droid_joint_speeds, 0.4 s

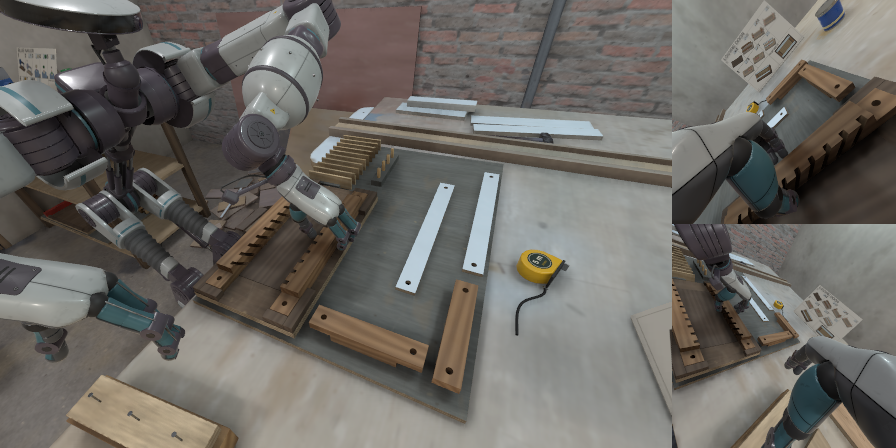R joints 129 85 -73 112 99 -70 -4, 658 -442 188, 1 0 -100, 85 52 0, 119, tips 21 -13 152, 30 129 154, 6 130 154. L joints 149 17 -112 107 68 -82 89, 742 -58 64, -1 24 -97, -100 -2 1, 55, tips 21 -20 153, 29 -95 155, 6 -95 154. Torso joints 256. Base. Camera 1013 -480 525, -38 66 -65, 89 44 -8

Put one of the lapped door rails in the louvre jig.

[-0.12, -0.38, -0.01, -0.30, 0.17, 0.04, -0.52, 0.23, 0.001, 0.034, 0.001, 0.000, -0.035, 0.001, 0.000, -0.037, 0.000, 0.14, 0.29, 0.08, 0.19, 0.08, 0.06, -0.20, 0.54, 0.000, 0.000, 0.000, 0.000, 0.000, 0.000, 0.000, 0.000, 0.000, 0.001, 0.000, 0.000, 0.000]
